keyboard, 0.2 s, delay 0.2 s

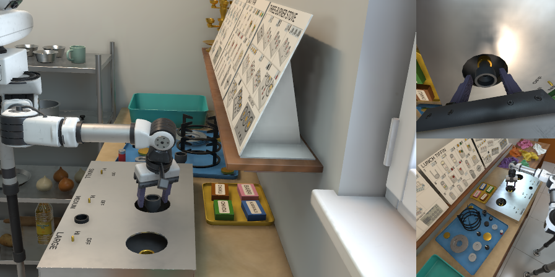R -124 587 1140, -13 96 26, -89 1 -47, 60. Base. Camera 667, 2 33 94, 100 -5 0

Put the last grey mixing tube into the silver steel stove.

> r31 w6 k1
